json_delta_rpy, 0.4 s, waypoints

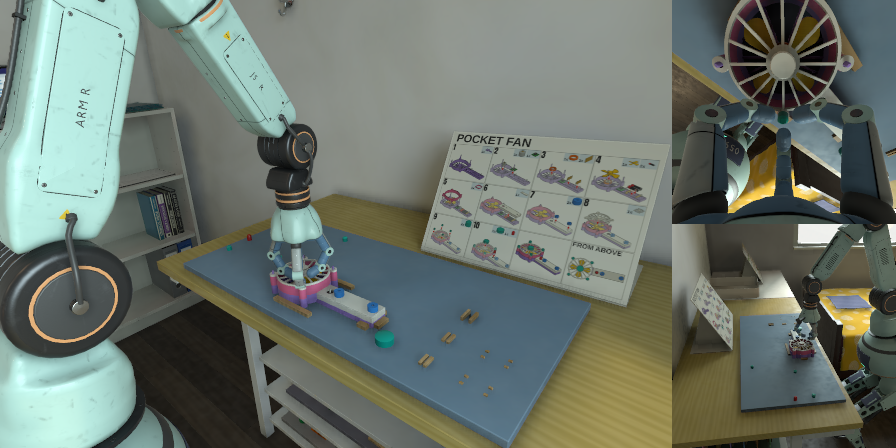R 327 17 69, 0 0 -100, 24 -97 0, 22, tips 0 -19 132, 17 10 132, -17 9 132. Base. Camera -111 -498 441, 67 64 -37, 67 -74 -6

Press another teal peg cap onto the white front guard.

{"arm": {"position": {"x": 72.4, "y": 141.1, "z": -3.0}, "rotation": {"roll": -0.1, "pitch": 0.2, "yaw": 7.7}, "grip": 0.17, "index": {"index_x": 1.0, "index_y": 0.9, "index_z": 0.0}, "middle": {"middle_x": -0.8, "middle_y": 0.8, "middle_z": 0.0}}, "base": {"forward": 0.1, "left": 0.0, "turn_left": 0.0}}
